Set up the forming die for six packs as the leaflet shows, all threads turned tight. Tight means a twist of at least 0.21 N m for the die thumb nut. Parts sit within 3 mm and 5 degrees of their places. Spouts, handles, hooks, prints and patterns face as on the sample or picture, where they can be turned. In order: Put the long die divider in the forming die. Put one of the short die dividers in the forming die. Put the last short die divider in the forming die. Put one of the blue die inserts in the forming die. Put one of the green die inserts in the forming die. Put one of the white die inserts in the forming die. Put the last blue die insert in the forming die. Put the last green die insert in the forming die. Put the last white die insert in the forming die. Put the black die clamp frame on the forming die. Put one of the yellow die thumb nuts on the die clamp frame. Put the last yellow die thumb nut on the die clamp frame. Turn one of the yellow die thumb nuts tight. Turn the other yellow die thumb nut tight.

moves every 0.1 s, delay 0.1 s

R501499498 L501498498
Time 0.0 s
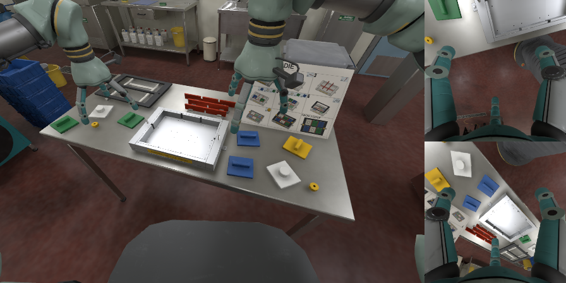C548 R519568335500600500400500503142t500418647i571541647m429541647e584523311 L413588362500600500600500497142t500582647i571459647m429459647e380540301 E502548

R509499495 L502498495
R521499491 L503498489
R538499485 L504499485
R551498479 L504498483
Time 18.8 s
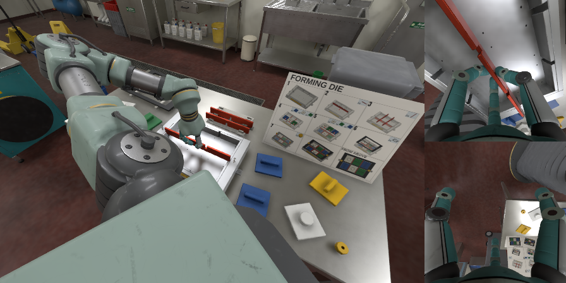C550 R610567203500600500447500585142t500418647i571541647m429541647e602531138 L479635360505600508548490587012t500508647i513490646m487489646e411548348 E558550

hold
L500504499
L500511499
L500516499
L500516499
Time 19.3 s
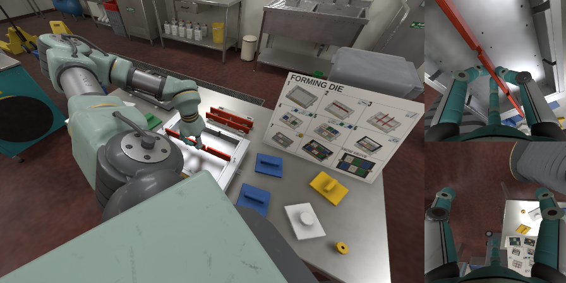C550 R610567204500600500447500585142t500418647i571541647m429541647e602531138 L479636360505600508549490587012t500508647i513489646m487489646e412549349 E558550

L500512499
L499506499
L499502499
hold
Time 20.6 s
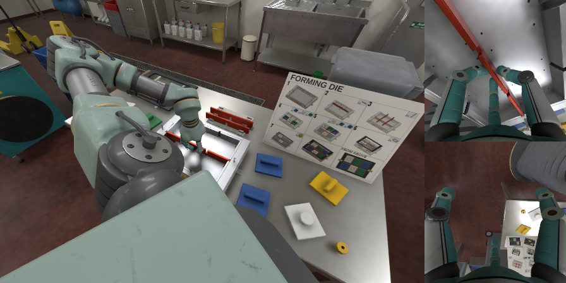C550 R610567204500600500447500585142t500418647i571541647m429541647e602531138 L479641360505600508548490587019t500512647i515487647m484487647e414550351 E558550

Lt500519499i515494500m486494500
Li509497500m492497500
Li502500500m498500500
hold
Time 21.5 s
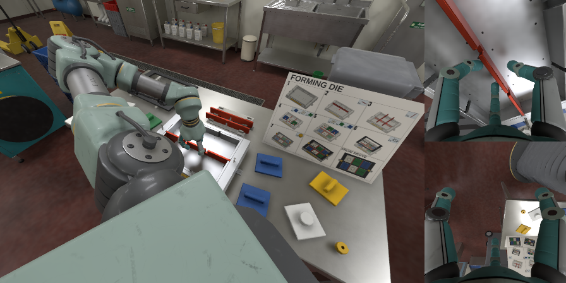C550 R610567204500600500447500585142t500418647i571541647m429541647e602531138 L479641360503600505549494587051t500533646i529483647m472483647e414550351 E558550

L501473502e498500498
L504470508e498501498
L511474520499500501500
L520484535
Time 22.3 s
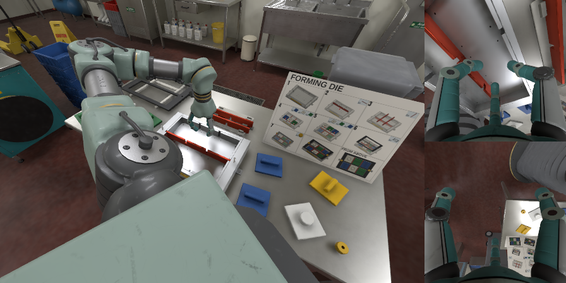C550 R610567204500600500447500585142t500418647i571541647m429541647e602531138 L489630377500600500549500587051t500533646i529483647m472483647e422554356 E558550

L531498554
L531497553
L531497554e551512519
L532497554
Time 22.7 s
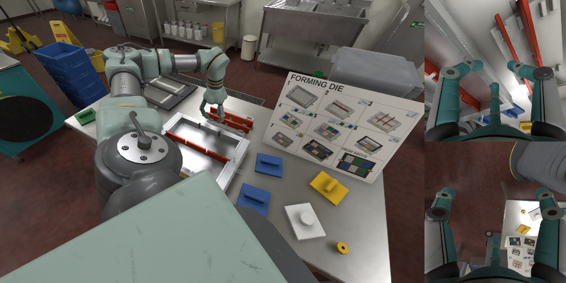C550 R610567203500600500447500585142t500418647i571541647m429541647e601531137 L500630396500600499549500587051t500533646i529483647m472483647e436560363 E558550

L528500547501501500500
L521507535
L511511521
L504510509
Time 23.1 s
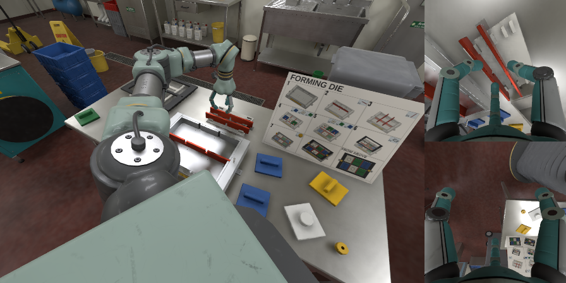C550 R610567203500600500447500585142t500418647i571541647m429541647e601531137 L509632412500600499550501586051t500533646i529483647m472483647e452563368 E558550

L500506502
L499503499
hold
L500500499
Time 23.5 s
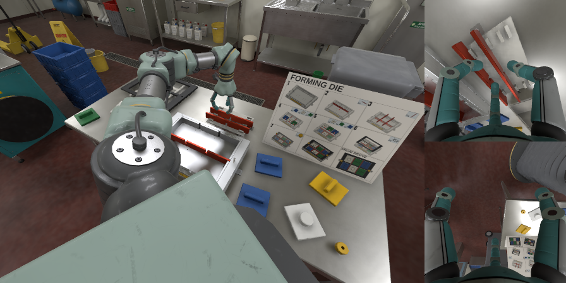C550 R610567203500600500447500585142t500418647i571541647m429541647e601531137 L510634414501600500550500586051t500533646i529483647m472483647e456565369 E558550

hold
hold
hold
hold
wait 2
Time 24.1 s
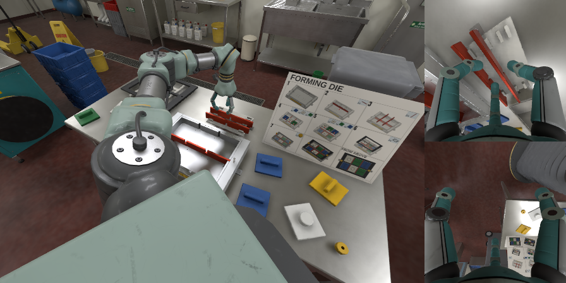C550 R610567203500600500447500585142t500418647i571541647m429541647e601531137 L510634414501600500550500586051t500533646i529483647m472483647e456565369 E558550

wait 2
L499508500500499500500t500501500i501500500m499500500
L498517501500499501500
L499523501
L500521500
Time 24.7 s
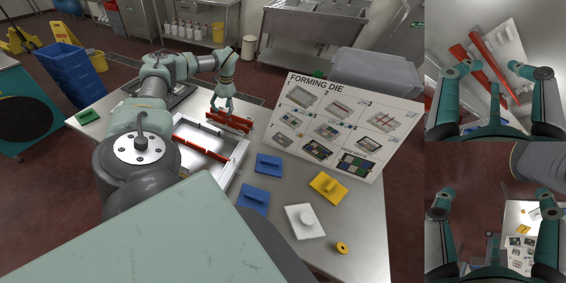C550 R610567203500600500447500585142t500418647i571541647m429541647e601531137 L509638414500600500549500587052t500534646i529483647m471483647e456566369 E558550

L499514499
L499506499
hold
hold
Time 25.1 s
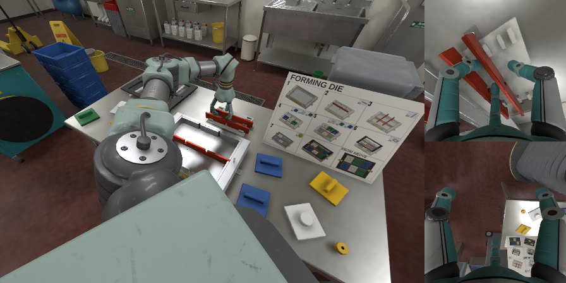C550 R610567203500600500447500585142t500418647i571541647m429541647e601531137 L509643414499600500549500587052t500534646i530483647m471483647e458569368 E558550

hold
Lt500490500i492504500m508505500
Lt500492503i493503502m506504502
Lt500492502i493504501m507504501
Lt500490501i492505500m508505500
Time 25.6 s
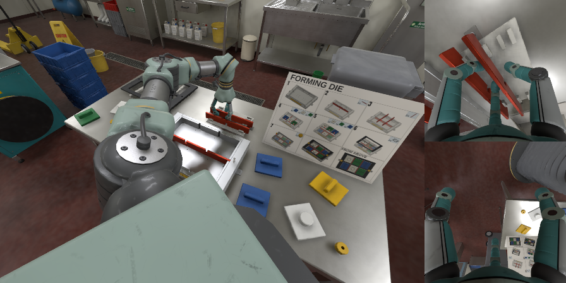C550 R610567203500600500447500585142t500418647i571541647m429541647e601531137 L509643414500600500549500587039t500527648i524486648m476486648e458569368 E558550

Lt500486499i491505499m509505499
Lt500486498i493504499
Lt500484496m505503499
Lt500488496i497502499m505503498
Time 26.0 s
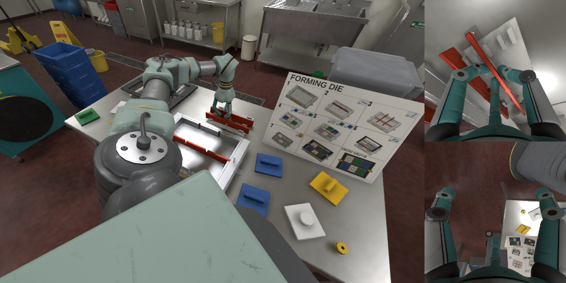C550 R610567203500600500447500585142t500418647i571541647m429541647e601531137 L509643414500600500549500587018t500512647i516490647m484490647e458569368 E558550

Lt500482491i497503498m505504497
Lt500480489i496506497m505507496
Lt500480487i496510496m505510495
Lt500480486i495514495m504514494
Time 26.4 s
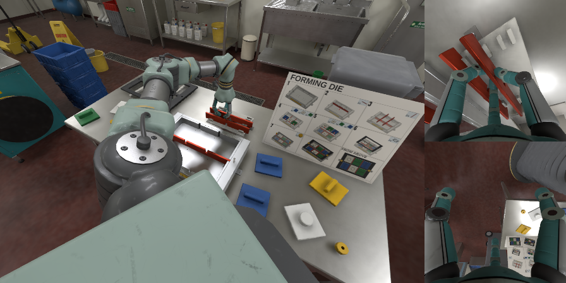C550 R610567203500600500447500585142t500418647i571541647m429541647e601531137 L509643414500600500549500587015t500505645i515487647m485487647e458569368 E558550

Lt500480486i494516494m506516494
Lt500480486i493517494m507517494
hold
L499494498
L499488498
L500479499
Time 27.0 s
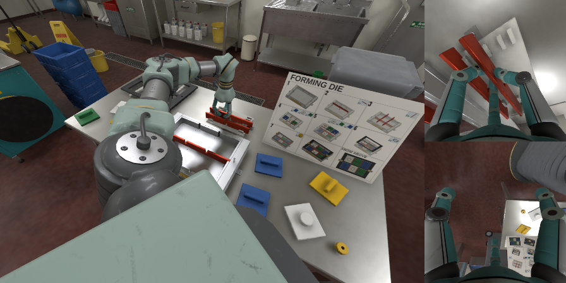C550 R610567203500600500447500585142t500418647i571541647m429541647e601531137 L509643414499600500549500587014t500505645i515487647m485487647e458569368 E558550

L500471499
L500462498
L499456498
L499454498
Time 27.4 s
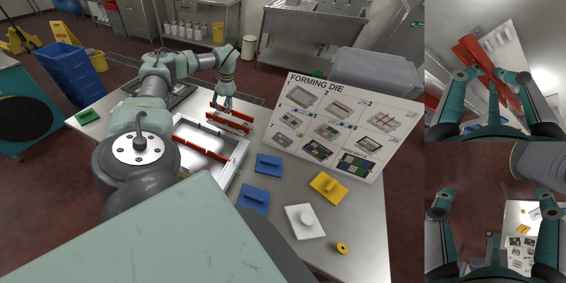C550 R610567203500600500447500585142t500418647i571541647m429541647e601531137 L509633414499600500549500587014t500505645i515487647m485487647e457565368 E558550

L499457498
L499467499
L500481499
hold
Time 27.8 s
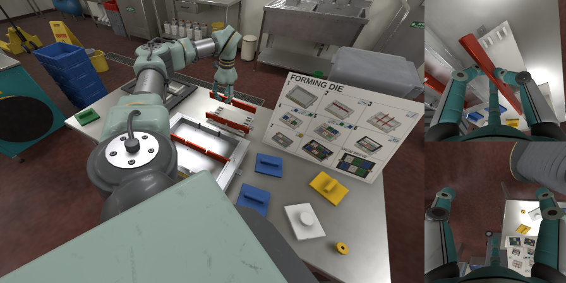C550 R610567203500600500447500585142t500418647i571541647m429541647e601531137 L509620414500600500549500587014t500505645i515487647m485487647e455560369 E558550

hold
hold
hold
L494499493500506500500
L489500487501513500500
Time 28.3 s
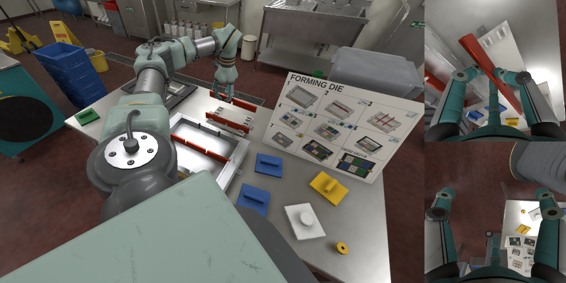C550 R610567203500600500447500585142t500418647i571541647m429541647e601531137 L509620414499600500549500587014t500505645i515487647m485487647e455559369 E558550

L482502480501520501500
L479502476501525501500
L477503474500528501500
L476503473500529501500
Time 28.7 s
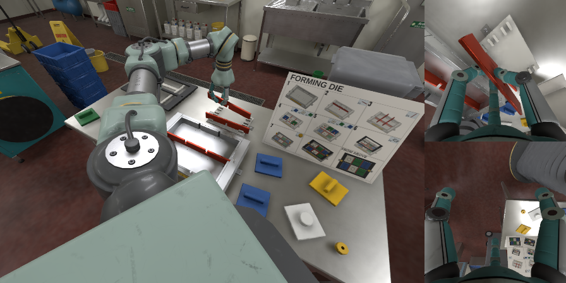C550 R610567203500600500447500585142t500418647i571541647m429541647e601531137 L505621409498600501566500575014t500505645i515487647m485487647e448559367 E558550

L476504473499529502500
L476503473499529502500
L477503473499529502500
L477503473500529502500
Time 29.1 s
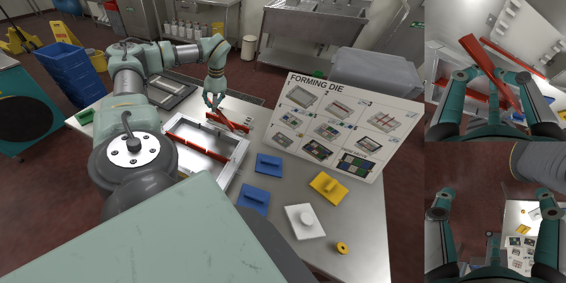C550 R610567203500600500447500585142t500418647i571541647m429541647e601531137 L496623400497600502588502548014t500505645i515487647m485487647e437558364 E558550

L476504473500529502500
L476504473499529502500
L476503473499529502500
L477503473499529502500
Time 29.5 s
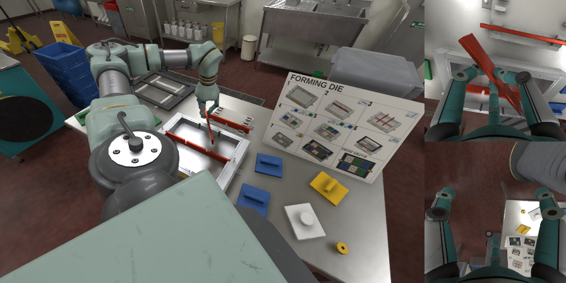C550 R610567203500600500447500585142t500418647i571541647m429541647e601531137 L488624391495600504599504515014t500505645i515487647m485487647e428556360 E558550

L477503473499529502500
L477503473499528503500
L476504473498528503500
L477505475498527503500
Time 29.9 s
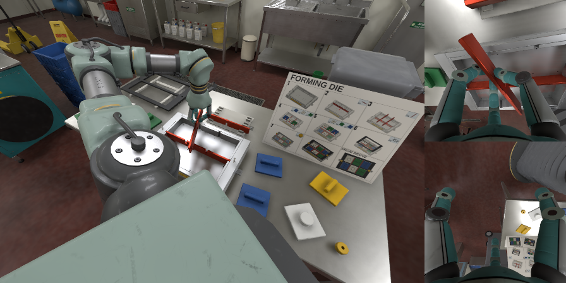C550 R610567203500600500447500585142t500418647i571541647m429541647e602531137 L481626382494600505598507480014t500505645i515487647m485487647e420554355 E558550

L481509479498523502500
L487512485499516502500e492501495
L493512491499509501500
L497509496
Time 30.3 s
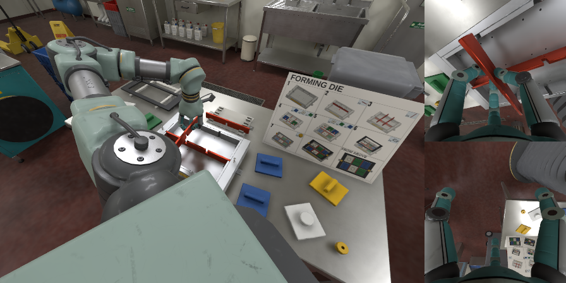C550 R610567203500600500447500585142t500418647i571541647m429541647e602531138 L474630375492600505588509453014t500505645i515487647m485487647e414552351 E558550

L499505498
L500502499
hold
hold
